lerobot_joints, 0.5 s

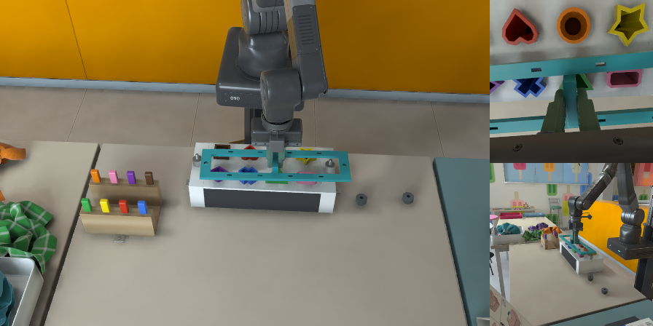R joints -17 35 98 0 47 12, 498 68 143, 0 0 -100, -9 100 0, 13. Torso joints 488. Base. Camera 1396 104 1125, -67 -8 -74, -11 99 0
{"j1.pos": -17.2, "j2.pos": 35.1, "j3.pos": 97.7, "j4.pos": 0.1, "j5.pos": 47.0, "j6.pos": 11.8, "grip.pos": 12, "t1.pos": 488.2, "forward.pos": 0.0, "left.pos": 0.0, "turn_left.pos": 0.0}

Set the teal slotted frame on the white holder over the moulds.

{"j1.pos": -14.5, "j2.pos": 31.2, "j3.pos": 104.7, "j4.pos": 0.3, "j5.pos": 44.3, "j6.pos": 11.3, "grip.pos": 7, "t1.pos": 488.3, "forward.pos": -0.2, "left.pos": 0.1, "turn_left.pos": 0.0}
